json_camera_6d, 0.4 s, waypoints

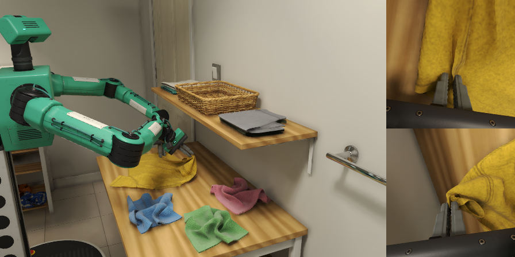R -15 113 1525, 68 58 45, -67 74 6, 4. L -165 140 1773, 2 95 30, -85 17 -50, 10. Base. Camera 679, -2 -95 -30
{"right": {"position": [-0.015, 0.113, 1.525], "rotation": [0.293, 0.343, -0.892, -0.672, 0.738, 0.062], "gripper": 0.004}, "left": {"position": [-0.165, 0.140, 1.773], "rotation": [0.527, 0.245, -0.814, -0.850, 0.173, -0.499], "gripper": 0.010}, "base": [0.000, 0.000, 0.000]}

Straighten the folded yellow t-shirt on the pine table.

{"right": {"position": [-0.015, 0.113, 1.525], "rotation": [0.293, 0.342, -0.893, -0.672, 0.738, 0.062], "gripper": 0.006}, "left": {"position": [-0.160, 0.141, 1.777], "rotation": [0.527, 0.246, -0.814, -0.850, 0.172, -0.498], "gripper": 0.004}, "base": [0.000, 0.000, 0.000]}
